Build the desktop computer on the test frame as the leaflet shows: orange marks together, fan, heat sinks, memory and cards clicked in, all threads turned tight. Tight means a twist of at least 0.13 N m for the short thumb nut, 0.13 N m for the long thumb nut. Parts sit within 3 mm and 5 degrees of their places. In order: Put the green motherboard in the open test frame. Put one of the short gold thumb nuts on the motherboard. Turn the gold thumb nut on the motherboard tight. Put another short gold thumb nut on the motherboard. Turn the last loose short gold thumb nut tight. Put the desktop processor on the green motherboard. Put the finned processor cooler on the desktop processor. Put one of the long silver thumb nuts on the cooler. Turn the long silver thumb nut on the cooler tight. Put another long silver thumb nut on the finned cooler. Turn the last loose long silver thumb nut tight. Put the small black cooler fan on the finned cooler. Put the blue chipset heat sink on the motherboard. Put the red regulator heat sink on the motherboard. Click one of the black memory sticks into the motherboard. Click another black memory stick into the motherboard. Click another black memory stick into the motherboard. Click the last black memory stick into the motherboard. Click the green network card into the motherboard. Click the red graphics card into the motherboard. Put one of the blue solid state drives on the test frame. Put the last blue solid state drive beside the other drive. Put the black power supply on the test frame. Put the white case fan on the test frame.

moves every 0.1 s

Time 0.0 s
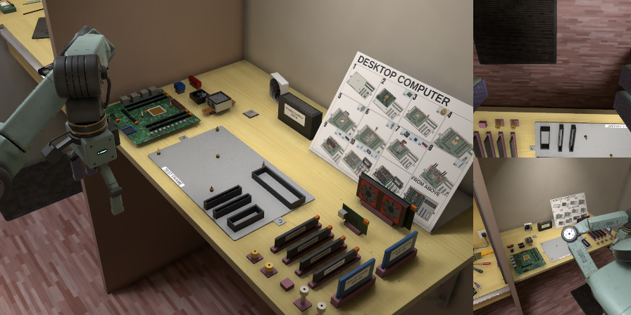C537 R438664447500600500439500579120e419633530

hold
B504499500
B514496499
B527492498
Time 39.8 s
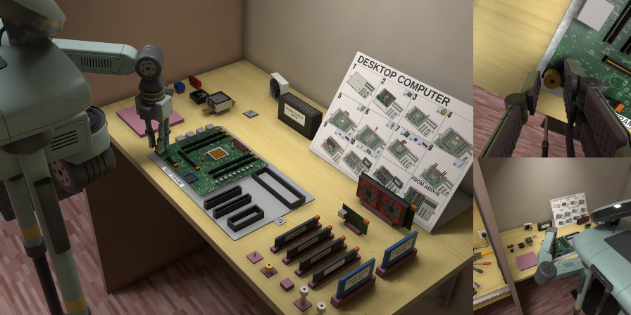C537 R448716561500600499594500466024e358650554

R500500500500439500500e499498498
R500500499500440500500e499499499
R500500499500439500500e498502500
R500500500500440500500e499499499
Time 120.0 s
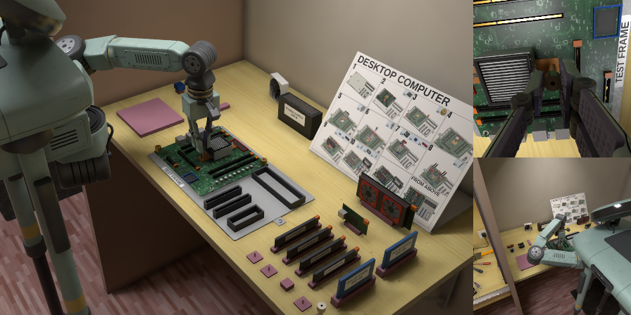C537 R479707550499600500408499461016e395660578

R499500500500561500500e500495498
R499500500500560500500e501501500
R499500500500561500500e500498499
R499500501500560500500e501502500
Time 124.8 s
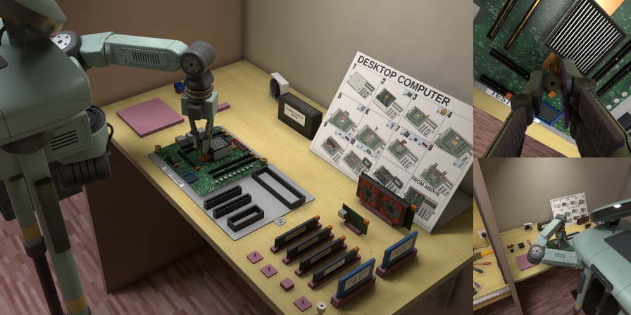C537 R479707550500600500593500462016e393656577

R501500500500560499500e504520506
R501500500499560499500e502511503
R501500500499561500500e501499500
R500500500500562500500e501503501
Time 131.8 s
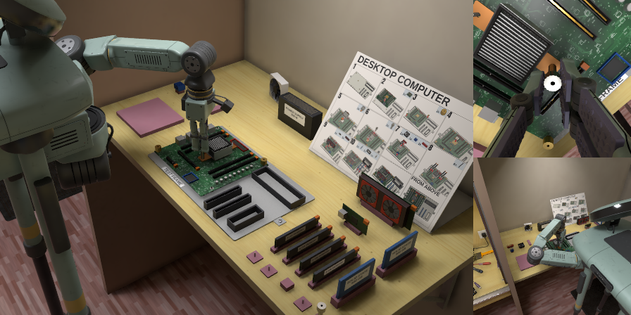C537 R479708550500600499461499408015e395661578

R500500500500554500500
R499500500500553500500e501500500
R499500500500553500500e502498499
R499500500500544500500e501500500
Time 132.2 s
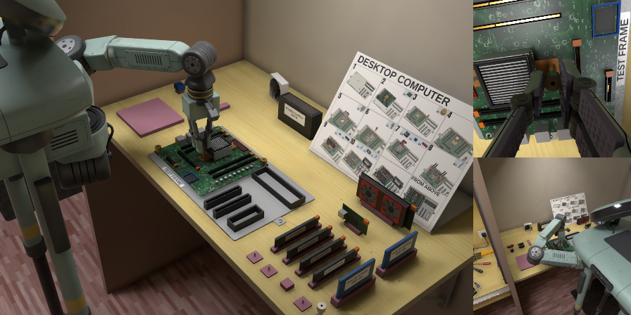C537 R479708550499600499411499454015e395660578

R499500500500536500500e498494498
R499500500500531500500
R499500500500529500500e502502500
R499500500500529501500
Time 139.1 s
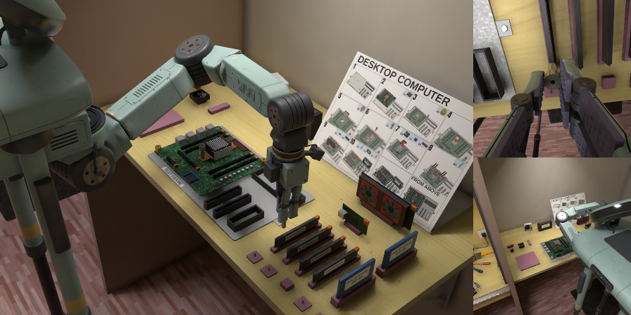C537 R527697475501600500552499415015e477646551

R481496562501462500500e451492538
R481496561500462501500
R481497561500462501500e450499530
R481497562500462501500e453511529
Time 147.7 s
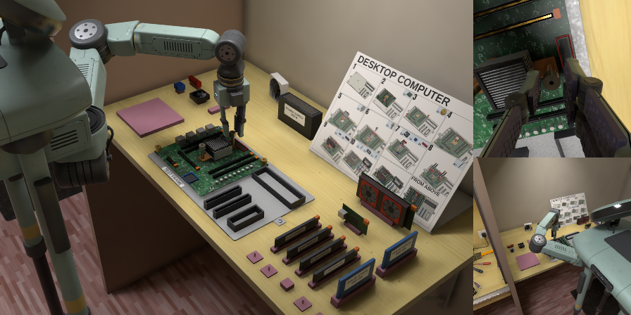C537 R499707564501600501589498545024e409649577

R500500500500445500487e501488496
R500499500500465500500
R500500500
R500501500500498500500
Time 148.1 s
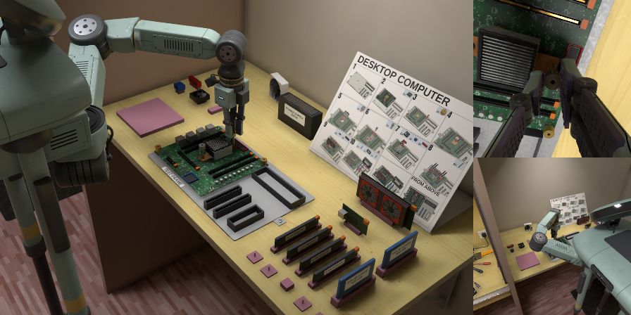C537 R499707564501600502563498578017e409645576

R500500501500500500500
hold
R500500501500504500500
R501500501500525500500
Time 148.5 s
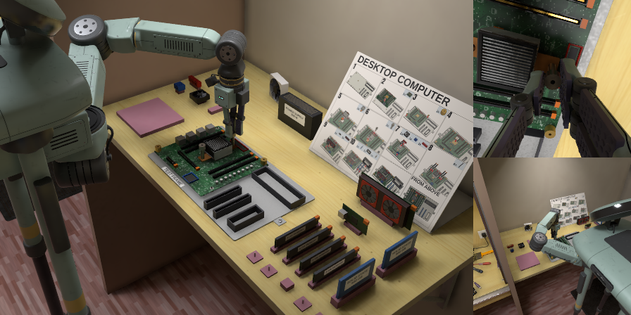C537 R499707564501600501568499574016e409646576

R501500501500548500500
R501500501500559499500
R501500501500560499500
R501500501500561499500e501524507
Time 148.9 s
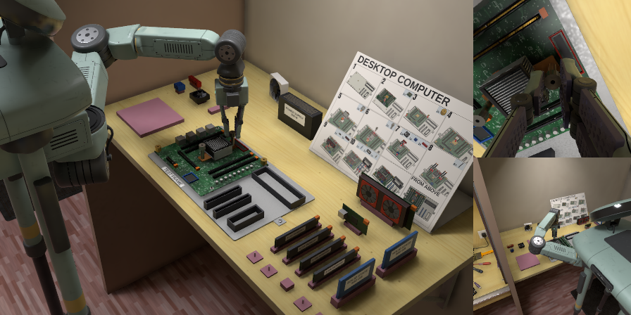C537 R499707564501600500600499498016e410653579

R501500501500561499500
R501500501500561499500
R501500500500561499500
R501500500500562499500e502505501
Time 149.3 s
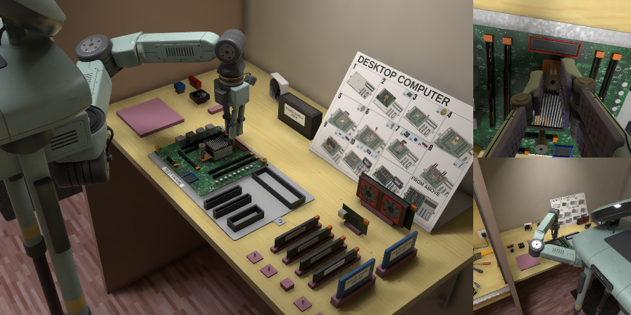C537 R499707564501600499570498428016e411661581

R501500500500562499500e501500500
R501500500500562500500
R500500500500560500500e501498500
R500500500500559500500
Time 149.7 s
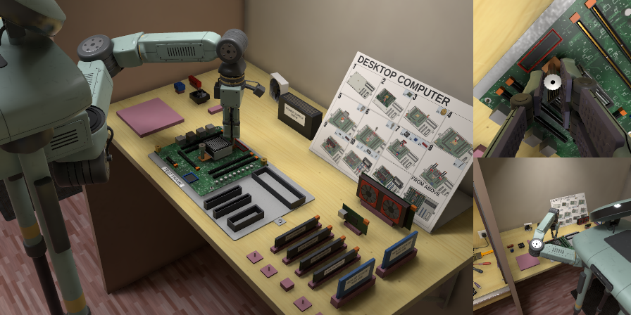C537 R499707564500600498486498401016e412661581

R500500500500560500500e501492498
R500500500500562500500
R500500500500560500500e501500500
R500500500500561500500e501495499
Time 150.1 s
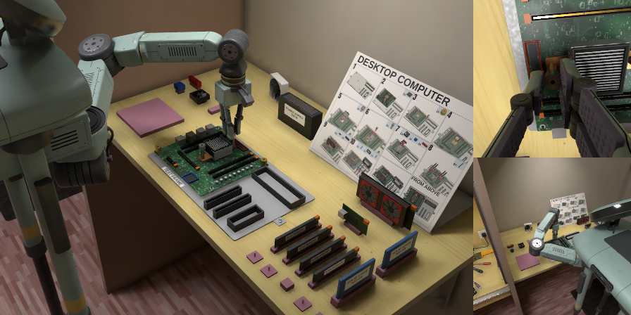C537 R500707564499600499409498458016e413660581

R499500500500561500500
R499500500500561500500e500496499
R499500500500561500500e500496499
R499500500500561500500
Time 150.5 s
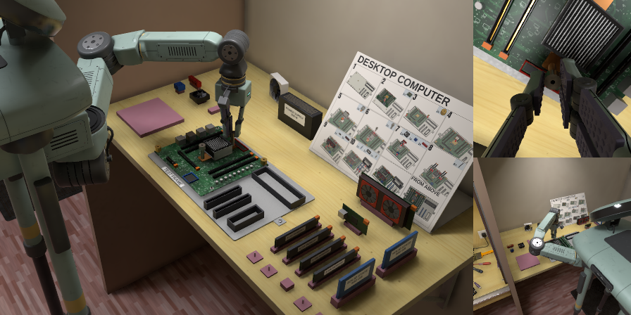C537 R500707564499600500411499546016e412659580

R499500501500561500500e499497499
R499500501500559500500
R499500501501557500510
R500500501501536500508
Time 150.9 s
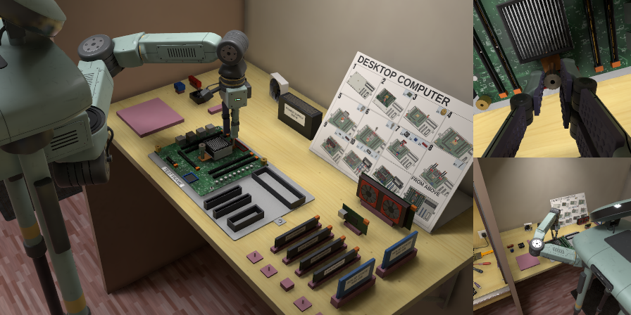C537 R499707564500600501474499596018e412661581

hold
R500500500500502500500
hold
hold
R500500500500475500500
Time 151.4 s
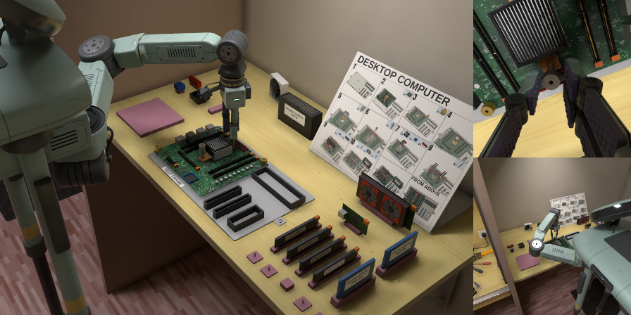C537 R499707564499600501478499598024e412662581

R500500500500450500500
R500500500500441500500e498480495
R500500500500440500500
R500500500500439500500
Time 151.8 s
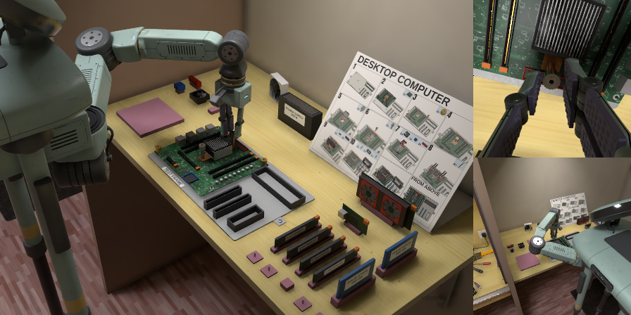C537 R499707564498600501415498553024e412654579

R500500500500439500500
R500500500500440500500
R500499500500440500500e497495498
R499500500500440500500
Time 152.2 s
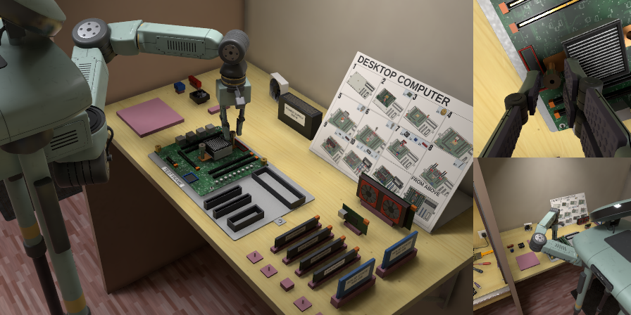C537 R499707564498600500406498466024e411649577

R500500500500439499500e497501500
R500499500500441499500e497502501
R500500500499441500500e498505502
R500501500500440500500e499501500
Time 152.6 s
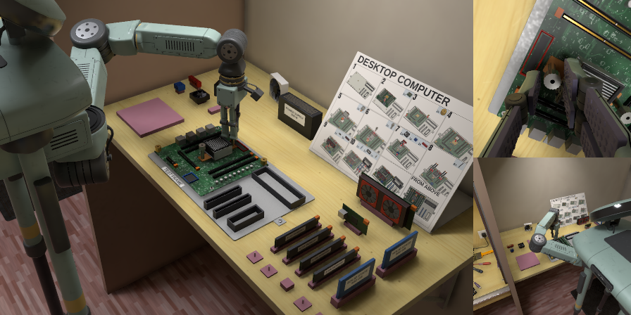C537 R499707564500600498468498405024e410649577

R500501500500439500500e499502500
R500500500500440500500e498500500
R500500500500440500500e498497499
R500500500500440500500e499500500
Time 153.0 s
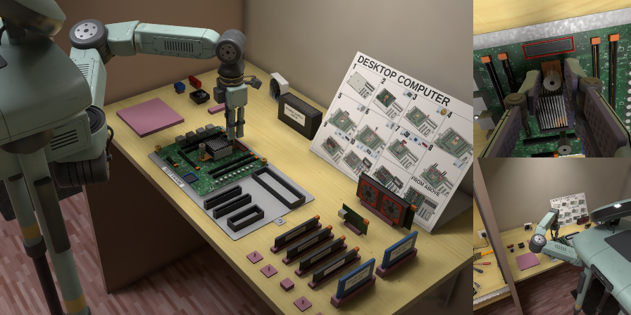C537 R499707564501600499554498416024e409649577

R500500500500439500500e499500500
R500500500500439500500e500501500
R500500500500440500500e500500500
R500500500500439500500e501502501
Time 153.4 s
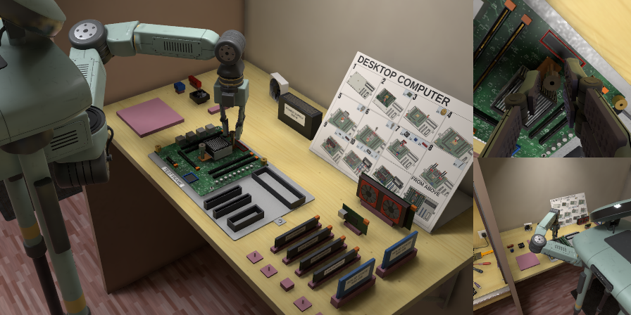C537 R499707564502600500599498489024e409649577

R500499500500439500500
R500500500500440500500e501500500
R500500500500443500487
R500501500499465500500e501498499
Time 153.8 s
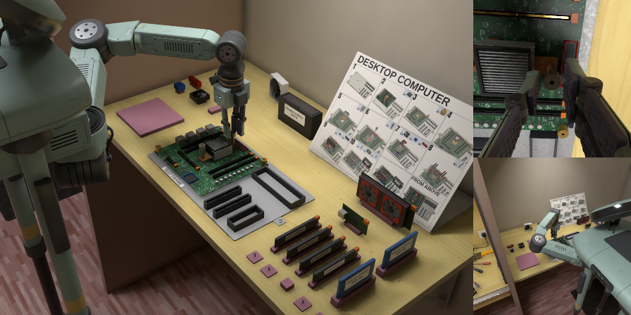C537 R499707564501600502571498570024e410648577

hold
hold
hold
hold
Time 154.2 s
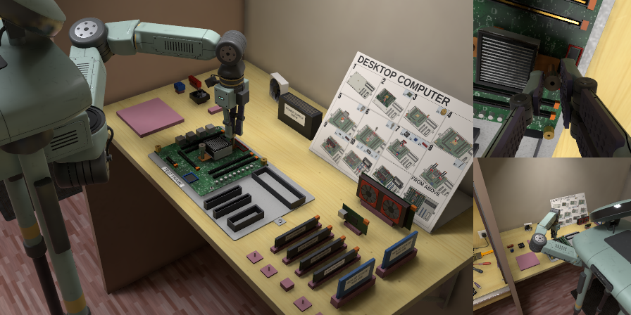C537 R499707564500600501563499578017e410648577

R501499501500504500500
R501499501500525500500
R501499501500547499500
R501499500500558499500
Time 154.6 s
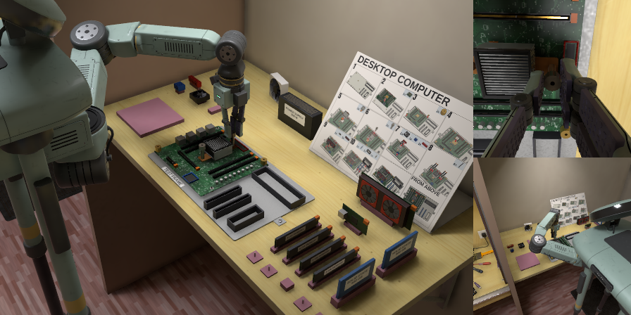C537 R499707564500600501580499560016e410651578

R501499500501562499500
R501499500500561499500e502521506
R501499500500560499500
R501499500500560499500
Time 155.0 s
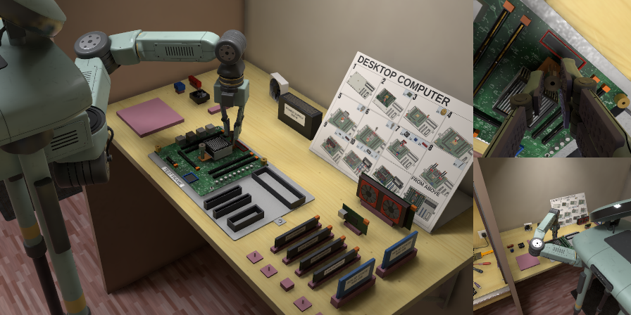C537 R499707564501600500593499464016e411659580

R500499500500560499500e501508502
R500499500500559500500e501500500
R500499499500561500500
R500499499500560500500e502496499
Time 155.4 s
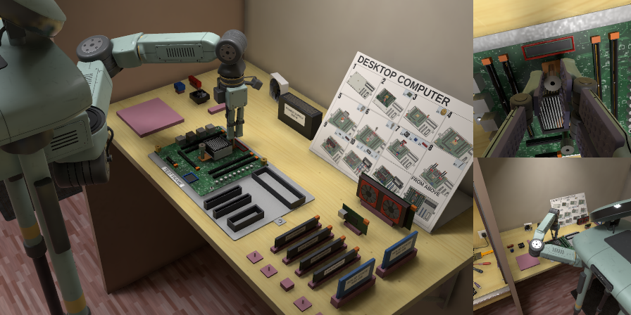C537 R499707564501600499541499409016e412662581

R500499500500561500500
R499499500500561500500e500494499
R499499500500559500500e500495499
R499499500500559500500e502500500
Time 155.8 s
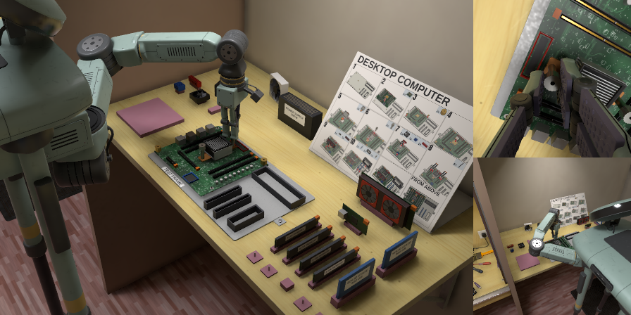C537 R500707564500600499444499417016e412660581

R499499500500560500500e502496499
R499499500500560500500
R499499501500560500500e501497499
R499499501500561501500e501495499
